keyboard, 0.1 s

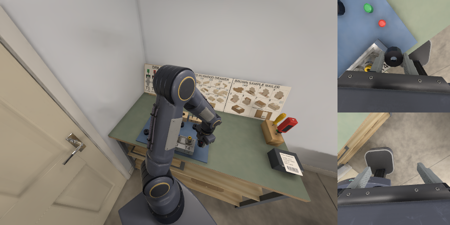R 502 400 -57, 0 100 0, 59 0 -80, 110. L 200 619 359, 0 100 0, 41 0 -91, 41. Base. Head 54 45. Camera 1597, 0 71 71, 100 0 0

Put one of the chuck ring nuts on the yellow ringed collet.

L> a3 r5 w1 q11 x10
